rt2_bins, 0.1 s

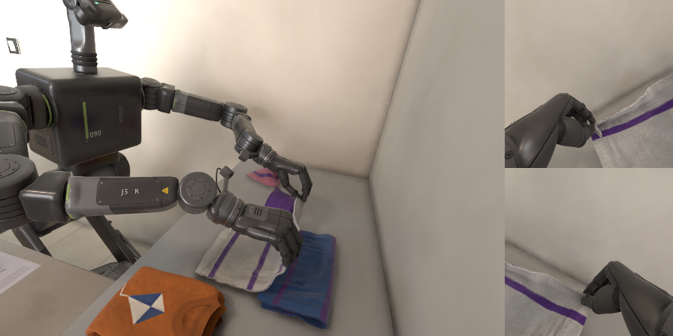R 736 -92 934, 43 29 -86, 86 14 48, 0, tips 14 38 126, 17 52 126, 4 51 126, -13 47 122, -28 49 110. L 685 152 924, 50 -9 -86, -86 -14 -48, 0, tips 14 -46 122, 21 -58 126, 4 -51 124, -13 -51 122, -27 -52 109. Base. Camera 842 -541 1304, -38 83 -40, 89 45 9

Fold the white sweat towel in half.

0 130 128 126 128 127 128 255 128 128 128 128 128 128 128 128 128 128 128 128 128 128 128 130 128 126 129 128 129 255 128 128 128 128 128 128 128 128 128 128 128 128 128 128 128 128 128 128
